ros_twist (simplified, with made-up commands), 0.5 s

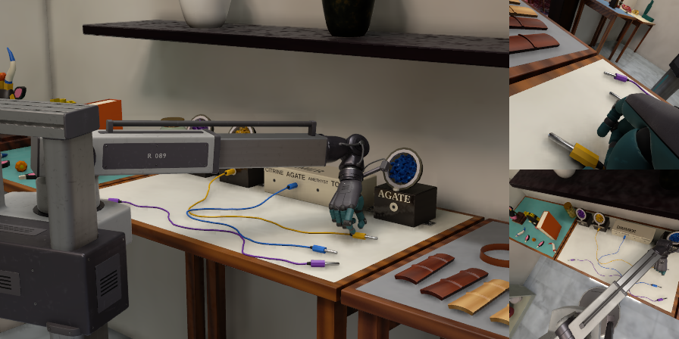R 487 -566 16, -2 -22 -98, -100 9 0, 20, tips 17 21 105, 17 75 105, 6 36 86, -9 31 79, -18 32 70. Base. Camera -1407 -1095 674, 89 38 -24, 39 -92 -1

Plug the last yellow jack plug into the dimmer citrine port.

twist: {linear: {x: 0.003, y: 0.005, z: -0.039}, angular: {x: 0.00, y: 0.01, z: -0.03}}
gripper: {position: 0.009}
thumb: {thumb_x: -0.001, thumb_y: 0.011, thumb_z: -0.001}
index: {index_x: 0.002, index_y: -0.016, index_z: 0.000}
middle: {middle_x: 0.000, middle_y: 0.000, middle_z: 0.000}
ring: {ring_x: 0.000, ring_y: 0.000, ring_z: 0.000}
little: {little_x: 0.000, little_y: 0.000, little_z: 0.000}
cmd_vel: {linear: {x: 0.000, y: 0.000}, angular: {z: 0.000}}
